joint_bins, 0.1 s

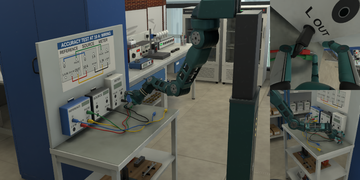R joints 33 26 64 44 -71 21, 636 -245 834, 80 -28 -53, -4 -91 42, 48, tips 0 -33 153, 28 16 153, -27 15 152. Torso joints 676. Base. Camera -275 1485 1535, 42 -86 -30, -90 -43 -5

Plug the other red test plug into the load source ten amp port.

128 127 133 127 125 131 86 128 128 128 128 128 128 128 128 128 128 128 128 128
